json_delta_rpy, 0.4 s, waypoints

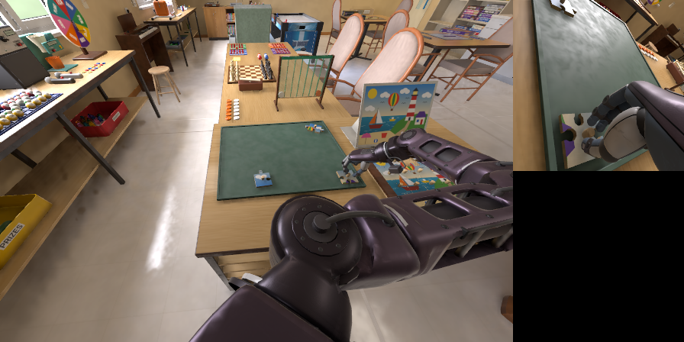R -2 -604 39, 0 0 -100, 99 -15 0, 15, tips 13 24 104, 20 51 105, 5 52 105, -8 34 56, -18 33 50. Base. Head -60 48. Camera 88 -72 510, 34 -58 -74, -87 -50 0

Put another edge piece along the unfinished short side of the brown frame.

{"arm": {"position": {"x": 0.0, "y": 0.3, "z": -10.4}, "rotation": {"roll": -0.1, "pitch": 0.0, "yaw": 0.0}, "grip": 0.00, "thumb": {"thumb_x": 0.1, "thumb_y": 6.3, "thumb_z": 0.0}, "index": {"index_x": 0.1, "index_y": -7.8, "index_z": 0.4}, "middle": {"middle_x": 0.0, "middle_y": -7.6, "middle_z": 0.3}, "ring": {"ring_x": 0.0, "ring_y": 0.0, "ring_z": 0.1}, "little": {"little_x": 0.2, "little_y": 0.2, "little_z": 0.1}}, "base": {"forward": -0.1, "left": -0.1, "turn_left": 0.0}}
